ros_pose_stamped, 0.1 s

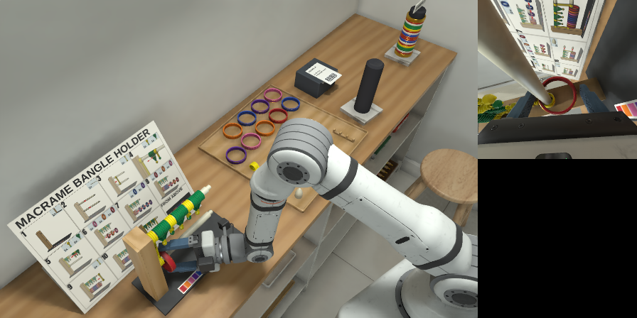R 498 435 102, 47 88 -10, -18 -2 -98, 80. Base. Camera 15 547 1015, 54 -36 -76, -56 -83 0
pose: {position: {x: 0.4979, y: 0.4355, z: 0.1016}, orientation: {x: -0.706, y: 0.232, z: -0.115, w: 0.659}}
gripper: {position: 0.0800}
base: {forward: 0.0000, left: 0.0000, turn_left: 0.000}

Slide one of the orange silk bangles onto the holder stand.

pose: {position: {x: 0.4977, y: 0.4355, z: 0.1016}, orientation: {x: -0.706, y: 0.232, z: -0.115, w: 0.659}}
